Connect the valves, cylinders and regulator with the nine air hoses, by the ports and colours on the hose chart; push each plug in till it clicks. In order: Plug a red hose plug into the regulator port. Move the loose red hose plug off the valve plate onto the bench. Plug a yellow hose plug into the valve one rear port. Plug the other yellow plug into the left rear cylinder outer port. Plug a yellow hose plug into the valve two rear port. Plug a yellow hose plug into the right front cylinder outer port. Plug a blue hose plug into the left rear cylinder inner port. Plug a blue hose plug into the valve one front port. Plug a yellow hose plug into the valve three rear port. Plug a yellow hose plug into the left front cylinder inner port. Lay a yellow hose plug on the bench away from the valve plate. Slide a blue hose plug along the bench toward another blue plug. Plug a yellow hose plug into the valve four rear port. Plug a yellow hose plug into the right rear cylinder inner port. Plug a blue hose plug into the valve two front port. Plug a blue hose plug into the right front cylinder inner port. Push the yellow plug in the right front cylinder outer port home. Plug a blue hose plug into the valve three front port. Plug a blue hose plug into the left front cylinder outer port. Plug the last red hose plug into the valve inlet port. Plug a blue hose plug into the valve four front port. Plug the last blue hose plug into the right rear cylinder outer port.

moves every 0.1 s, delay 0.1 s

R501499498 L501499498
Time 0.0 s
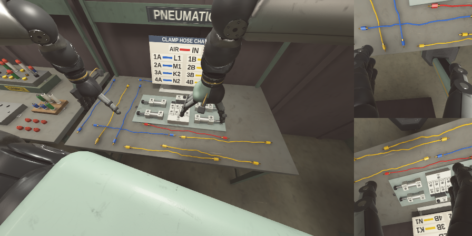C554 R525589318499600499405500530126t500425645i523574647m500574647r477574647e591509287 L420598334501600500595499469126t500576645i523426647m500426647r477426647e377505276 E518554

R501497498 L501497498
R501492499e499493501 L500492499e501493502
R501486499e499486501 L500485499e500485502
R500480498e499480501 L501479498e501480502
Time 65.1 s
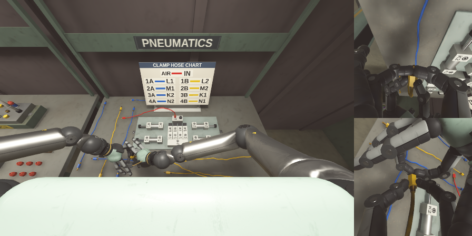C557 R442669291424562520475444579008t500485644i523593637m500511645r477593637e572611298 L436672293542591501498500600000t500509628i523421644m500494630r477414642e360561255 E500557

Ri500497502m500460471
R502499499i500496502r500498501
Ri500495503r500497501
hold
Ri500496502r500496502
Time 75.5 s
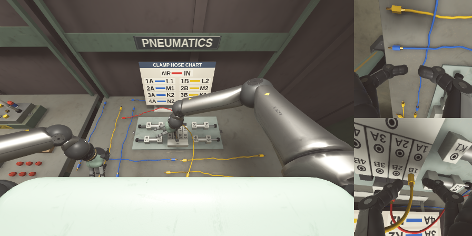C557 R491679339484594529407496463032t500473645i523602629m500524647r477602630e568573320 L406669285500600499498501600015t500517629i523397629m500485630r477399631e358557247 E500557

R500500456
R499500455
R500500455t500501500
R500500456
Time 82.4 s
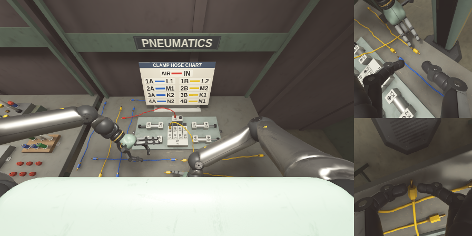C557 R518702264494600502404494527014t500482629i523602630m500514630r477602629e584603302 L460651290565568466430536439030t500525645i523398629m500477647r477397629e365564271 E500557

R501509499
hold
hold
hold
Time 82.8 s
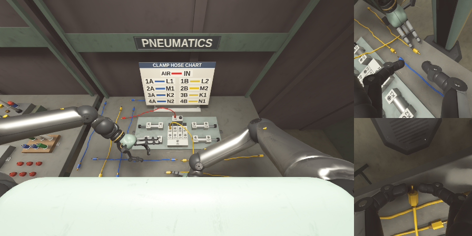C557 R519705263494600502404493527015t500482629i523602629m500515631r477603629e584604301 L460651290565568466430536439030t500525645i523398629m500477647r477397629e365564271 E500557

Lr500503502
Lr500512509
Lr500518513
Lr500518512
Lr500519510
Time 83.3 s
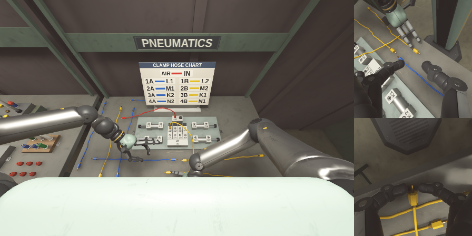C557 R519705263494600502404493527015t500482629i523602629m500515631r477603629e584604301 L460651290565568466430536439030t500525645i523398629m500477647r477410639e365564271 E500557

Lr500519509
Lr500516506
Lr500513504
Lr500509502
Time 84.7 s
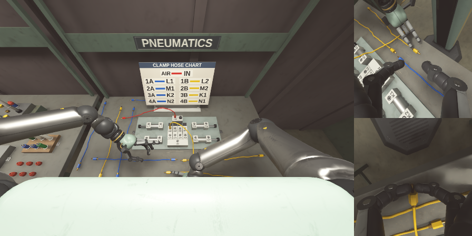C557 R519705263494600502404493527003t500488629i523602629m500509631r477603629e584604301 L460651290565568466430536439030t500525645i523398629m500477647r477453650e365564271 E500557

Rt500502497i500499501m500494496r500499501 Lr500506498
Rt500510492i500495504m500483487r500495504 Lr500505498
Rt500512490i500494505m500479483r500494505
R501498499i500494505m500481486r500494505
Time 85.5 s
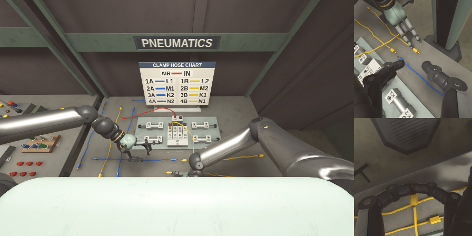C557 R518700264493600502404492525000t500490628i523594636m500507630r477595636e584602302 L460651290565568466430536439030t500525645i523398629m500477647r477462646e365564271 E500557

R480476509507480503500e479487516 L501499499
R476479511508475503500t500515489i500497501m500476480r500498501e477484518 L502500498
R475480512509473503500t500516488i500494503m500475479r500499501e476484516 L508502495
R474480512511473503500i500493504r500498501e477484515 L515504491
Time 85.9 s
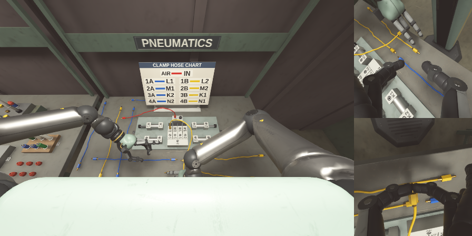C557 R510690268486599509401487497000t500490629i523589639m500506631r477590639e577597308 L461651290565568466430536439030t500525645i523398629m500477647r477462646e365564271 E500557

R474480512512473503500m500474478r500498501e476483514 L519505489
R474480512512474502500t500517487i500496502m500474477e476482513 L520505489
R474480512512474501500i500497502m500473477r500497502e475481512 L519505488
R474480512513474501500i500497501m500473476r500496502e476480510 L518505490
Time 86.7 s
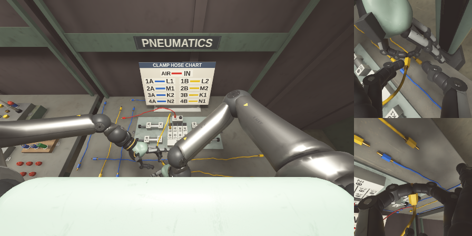C557 R486673279468591525434498425000t500490629i523578644m500507631r477584643e555581317 L475655282564568465429535439030t500525645i523398629m500477647r477462646e370571277 E500557

hold
L501499499501500500500
hold
Rr500499500
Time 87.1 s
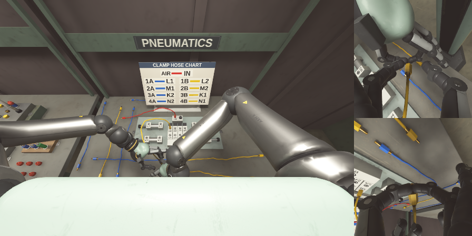C557 R485672280467591526438500422000t500490629i523578645m500507631r477580645e554580318 L476656282564568466430536439030t500525645i523398629m500477647r477462646e370571277 E500557

hold
L501500499
hold
L502501500501500499500
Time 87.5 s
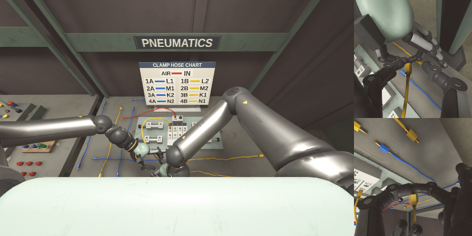C557 R485672280467591526438500422000t500490629i523578645m500507631r477579645e554580318 L476656282565568466430536439030t500525645i523398629m500477647r477462646e370571277 E500557

L504509503504502496500
L507518507508504493500
L509522509511505491500
L508521509511505491500
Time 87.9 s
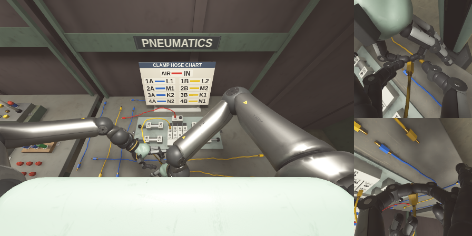C557 R485672280467591526438500422000t500490629i523578645m500507631r477579645e554580318 L478660284567567468430544443030t500525645i523398629m500477647r477462646e371574277 E500557

L505513505507503495500
hold
hold
hold
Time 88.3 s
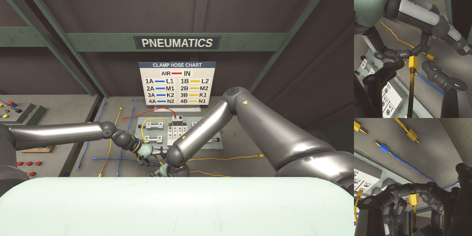C557 R485672280467591526438500422000t500490629i523578645m500507631r477579645e554580318 L480666286571564472431555452030t500525645i523398629m500477647r477462646e373577277 E500557

hold
hold
L502499499
L502498499
hold
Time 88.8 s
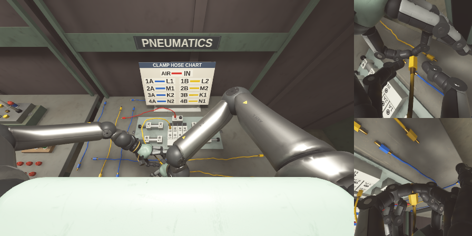C557 R485672280467591526438500422000t500490629i523578645m500507631r477579645e554580318 L480666286571564472432555452030t500525645i523398629m500477647r477462646e373577277 E500557

hold
hold
Lt500497500m500504500r500447491
Lt500493500m500507500r500435483
Lt500490500m500510500
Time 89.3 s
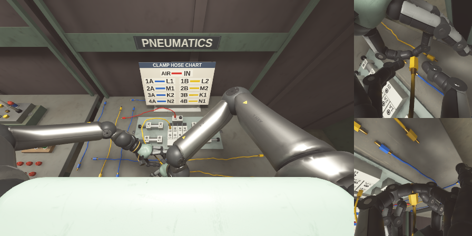C557 R485672280467591526438500422000t500490629i523578645m500507631r477579645e554580318 L480665286571564472432555452029t500524645i523398629m500478647r477451648e373577278 E500557

Lt500493500m500505500
Lt500495500m500505500
Lt500499500m500502500
Lt500491496i500502502m500515494r500501501
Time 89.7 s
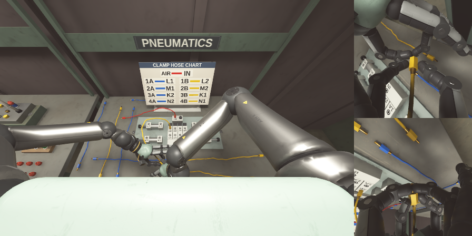C557 R485672280467591526438500422000t500490629i523578645m500507631r477579645e554580318 L480665286571564472431555452012t500517645i523398629m500487647r477398630e373577278 E500557

Lt500479490i500505504m500531483r500504503
Lt500472484i500506505m500539473r500507506
Lt500474486i500506505m500536476r500506505
Li500506505m500536477r500506505
Lt500475487i500507505r500507505
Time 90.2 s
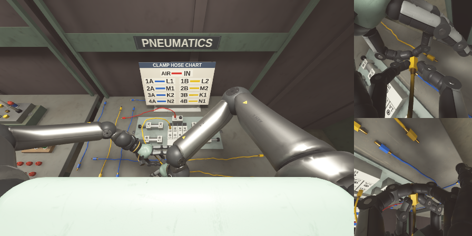C557 R485672280467591526438500422000t500490629i523578645m500507631r477579645e554580318 L480665286571564472432555452008t500515644i523404634m500489646r477404635e373577278 E500557

Li500507505r500506504
Rt500510494m500484489 Li500507504m500535477
Rt500499500m500499500 Li500507504m500535478r500504503
Rm500501500 Li500507504r500505503
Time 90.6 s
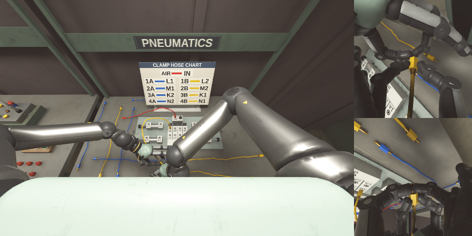C557 R485672280467591526438500422000t500490629i523578645m500506631r477579645e554580318 L480665286571564472432555452008t500515644i523412640m500489646r477411640e373577278 E500557

Li500507504r500504502
Rt500499500m500501500 Lt500476488i500506503r500501500
Rt500498500m500501500 Lr500501501
Rt500494500i500502499m500506500r500502499 Lr500504502
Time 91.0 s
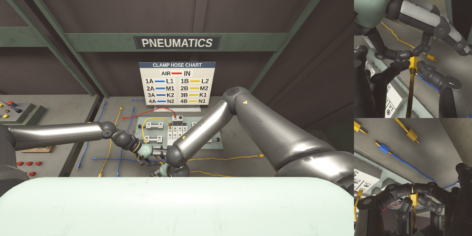C557 R485672280467591526438500422001t500488629i523578645m500508631r477579645e554580318 L480665286571564472432555452008t500514644i523420644m500489646r477414642e373577278 E500557

Rt500493500i500513493m500510500r500512493 Li500502501r500503501
Rt500495500i500518489m500507500r500516491 Lr500499499
Rt500498500i500518488r500516490 Lr500501500
Ri500512491r500513491 Lr500503501
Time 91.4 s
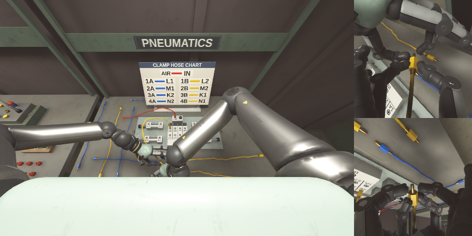C557 R485672280467591526438500422015t500483629i523591638m500516631r477591638e554580318 L480665286571564472432555452008t500514644i523422645m500489646r477416643e373577277 E500557

Ri500508494r500509493
Lr500504502
Ri500502498
R505500497i500501499
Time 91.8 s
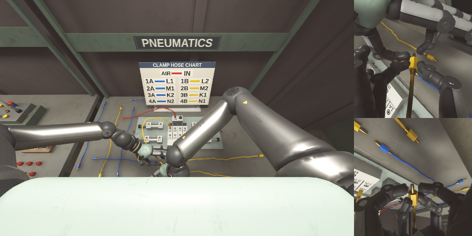C557 R485672280467591526438500422015t500483629i523602630m500516631r477601630e554580318 L480665286571564472432555452008t500514644i523422645m500489646r477421645e373577277 E500557

R511501493500500499500r500501499
R519500494498500497500i500503497 L499498500501501500500
R526498499495500494500 L494496502502502499500e498493501
R533496506492500490500 L486494504507507499500
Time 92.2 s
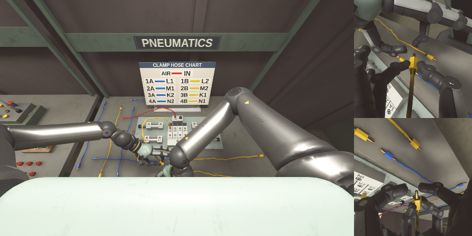C557 R491672279470592524438500422015t500483629i523601631m500516631r477602629e556580318 L479665287571565472431555453008t500514644i523422645m500489646r477422645e373577278 E500557

R540494512489500486500 L476491506513514499500
R543493516487501483500e525470508 L469489505518519498500
R544493518486501482500e523470506 L467488504520523497500
R534494514488500486500e518478503 L466488503520525497500
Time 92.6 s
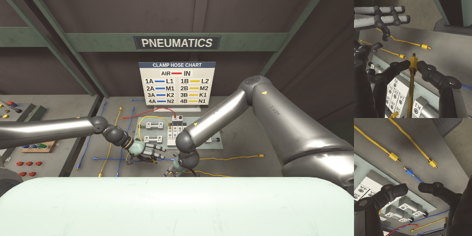C557 R508670284490599508438500422015t500483629i523600631m500516631r477603629e566571321 L467661289566569471425564482008t500514644i523422645m500489646r477422645e369570275 E500557

R517496506494500493500 L466488503519525497500
L468489506519525497500
L471490510519526497500
L480491516518527497500
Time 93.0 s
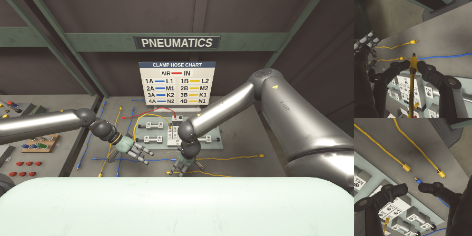C557 R514669287500600500438500422015t500483629i523600631m500516631r477603629e571565322 L453657291558575470431566530008t500514644i523422645m500489646r477422645e365562270 E500557

R501500500 L490493526517527497500
L496495533516527497500e515493532
L499497536515527497500
L500496537515528497500
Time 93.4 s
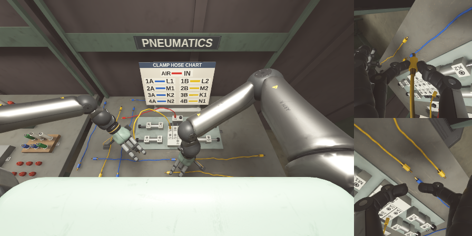C557 R515669287500600500438500422015t500483629i523600631m500516631r477603629e571565322 L448655303550581468454556569008t500514644i523422645m500489646r477422645e368559276 E500557

L500496536515529497500
L500496535514529497500
L500496536513529497500
L500496535512529497500
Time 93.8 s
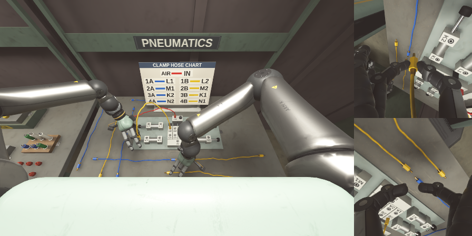C557 R514669287500600500438500422015t500483629i523600631m500516631r477603629e570565322 L447654319540586467492539592008t500514644i523422645m500489646r477422645e376556290 E500557

L500496535512529497500e528487530
L500496536511529497500e532485529
L500495536510530497500
L500496535509530497500
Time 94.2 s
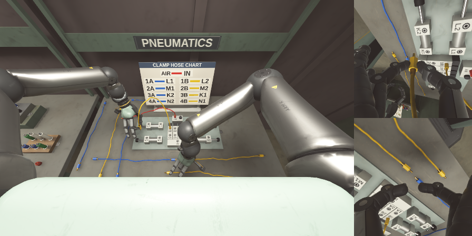C557 R514669287500600500438500422015t500483629i523600631m500516631r477603629e570565322 L446652335530590467535522591008t500514644i523422645m500489646r477422645e388551302 E500557

L500496536509531497500
L500496536508531497500
L500495536507531497500
L500499535506531497500
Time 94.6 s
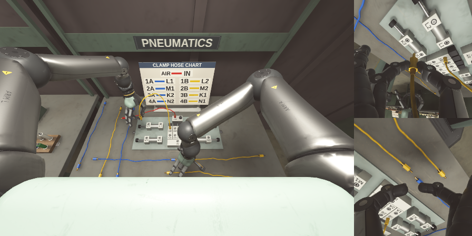C557 R514669286500600500438500422015t500483629i523600631m500516631r477603629e570565321 L445651351519593468573509568008t500514644i523422645m500489646r477422645e404546312 E500557

L501508532505529497500
L502520521504522498500e541524512
L503532506502511499500e525535505
L502541495e515537501
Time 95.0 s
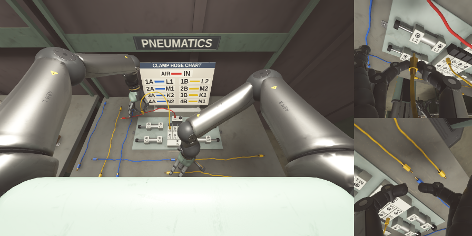C557 R514670286500600500438500422015t500483629i523600631m500516631r477603629e569566321 L444658363511594468593502537008t500514644i523422645m500489646r477422645e423550319 E500557

L502544491501501500500e512538500
L505538490e510533497
L509529487
L508517488
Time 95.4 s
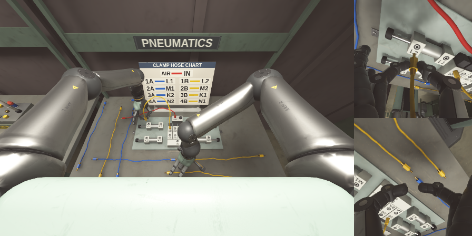C557 R514670286500600500438500422015t500483629i523600631m500516631r477603629e570565321 L447677359510594469593501535008t500514644i523422645m500489646r477422645e428566319 E500557

L504506493
hold
hold
hold
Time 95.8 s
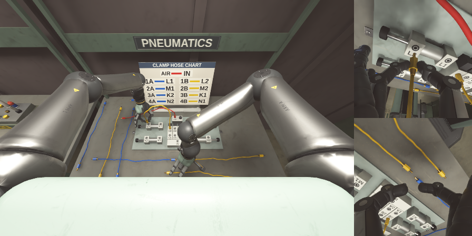C557 R514670286500600500438500422015t500483629i523600631m500516631r477603629e570565321 L448679358510595469593501536008t500514644i523422645m500489646r477422645e427567319 E500557

hold
hold
L500498497
hold
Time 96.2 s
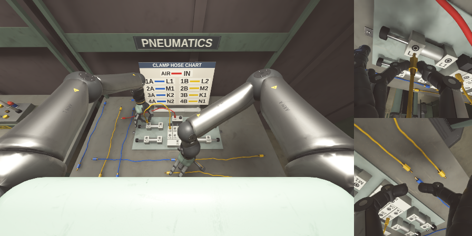C557 R514670286500600500438500422015t500483629i523600631m500516631r477603629e570565321 L448679358510595469593501536008t500514644i523422645m500489646r477422645e427567319 E500557

hold
L500499498
hold
hold
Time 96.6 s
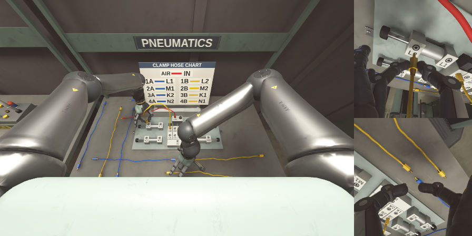C557 R514670286500600500438500422015t500483629i523600631m500516631r477603629e570565321 L448678358510595469593501536008t500514644i523422645m500489646r477422645e426566319 E500557

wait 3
L501504501499500501500
L503508503499500502500
L504506502499500502500
L502503500
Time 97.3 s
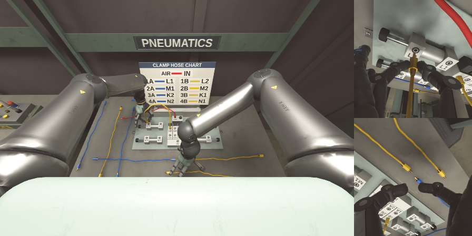C557 R514670286500600500438500422015t500483629i523600631m500516631r477603629e570565321 L448681359509594468593503536008t500514644i523422645m500489646r477422645e432569319 E500557

L501503498
L500503497
L500504497
L500504498
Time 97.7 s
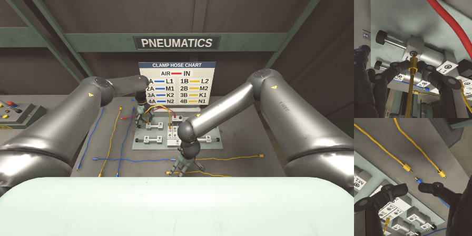C557 R514670286500600500438500422015t500483629i523600631m500516631r477603629e570565321 L448683359508594467593504536008t500514644i523422645m500489646r477422645e435572319 E500557

hold
hold
hold
hold
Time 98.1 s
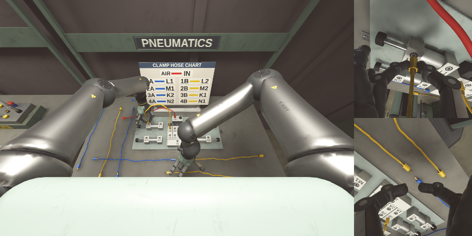C557 R514670287500600500438500422015t500483629i523600631m500516631r477603629e570565322 L448684359508594467593504536008t500514644i523422645m500489646r477422645e436573319 E500557

hold
L500503497
L500507497
L501509497
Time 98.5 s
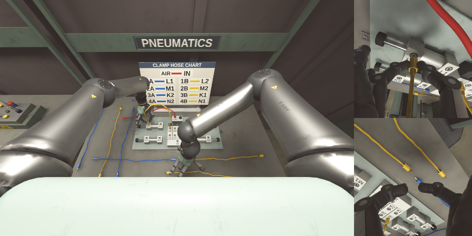C557 R514670287500600500438500422015t500483629i523600631m500516631r477603629e570565322 L448684359508594467593504536008t500514644i523422645m500489646r477422645e436573319 E500557

L501509497
L501510497
L500512496t500476488m500537477
L500512496t500476487m500538476
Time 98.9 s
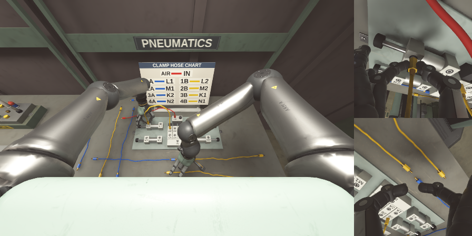C557 R514670287500600500438500422015t500483629i523600631m500516631r477603629e570565322 L448686360508594467593504536008t500513643i523422645m500488646r477422645e438576319 E500557

Lt500474486m500540473
Lt500474485m500541472
Lt500473485m500542471
Lt500472484m500543469
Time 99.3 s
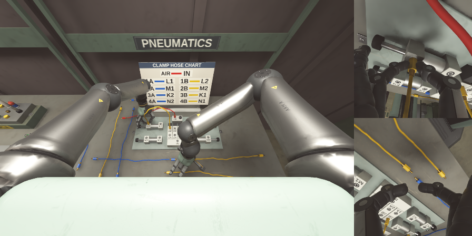C557 R514670287500600500438500422015t500483629i523600631m500516631r477603629e570565322 L448687360508594467593504536007t500513643i523422645m500488646r477422645e439577318 E500557

Lm500544469
L500506497t500478489m500536479
L500504497t500492497m500514495
L500503497t500501500m500501500
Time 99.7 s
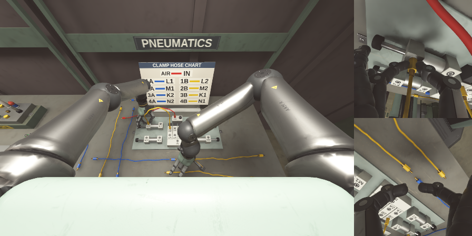C557 R514670287500600500438500422015t500483629i523600631m500516631r477603629e570565322 L448687360508594467593504536007t500513643i523422645m500488646r477422645e439577319 E500557

L500503497m500501500
L500501497t500501500m500501500
L499495497t500501500m500501499
L499490497t500503500m500499499
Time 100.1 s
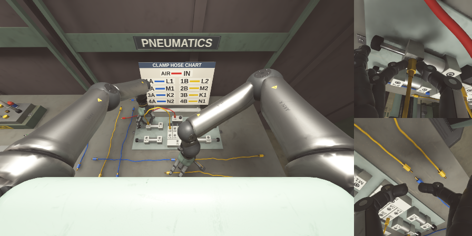C557 R514670287500600500438500422015t500483629i523600631m500516631r477603629e570565321 L448687359508594467593504535011t500514643i523422645m500485647r477422645e439576318 E500557

L499485499t500509500i500492496m500493499r500492496
L498481502t500511501i500486492m500491500r500486492
L497478504t500508501i500481488m500494500r500483489
L497475506t500503501i500487491r500487491
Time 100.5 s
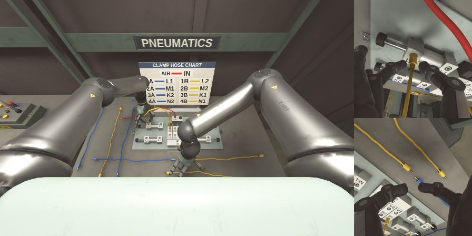C557 R514669286500600500438500422015t500483629i523600631m500516631r477603629e570565321 L448682360508594468593504536023t500521643i523416642m500480646r477416642e435571319 E500557

L497469505t500501501i500489492m500499500r500489492
L497464504i500493494r500492494
L497461503i500495496
L498461502r500497497
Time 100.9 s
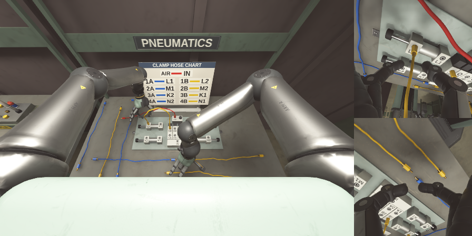C557 R514670286500600500438500422015t500483629i523600631m500516631r477603629e570565321 L447669363508594468593504536030t500525645i523400631m500477646r477401632e432562320 E500557

L498461502
L498463503
L500478500e505494501
hold
